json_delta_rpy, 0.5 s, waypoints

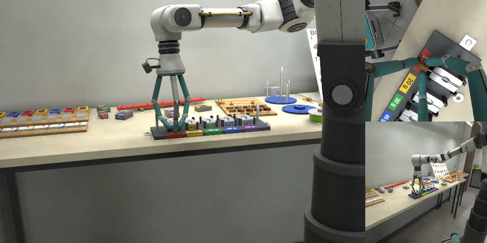R 510 -115 32, -9 6 -99, 77 -63 -11, 19, tips 0 -21 200, 12 -1 199, -14 0 199. Base. Camera -184 697 342, 61 -75 -27, -78 -63 -3

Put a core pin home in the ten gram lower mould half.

{"arm": {"position": {"x": -4.8, "y": 6.0, "z": 20.3}, "rotation": {"roll": -3.3, "pitch": -5.0, "yaw": -1.7}, "thumb": {"thumb_x": 0.0, "thumb_y": 1.4, "thumb_z": -1.0}, "index": {"index_x": 1.6, "index_y": 8.1, "index_z": 1.4}, "middle": {"middle_x": 1.0, "middle_y": 4.6, "middle_z": 1.2}}, "base": {"forward": -0.1, "left": 0.0, "turn_left": 0.0}}
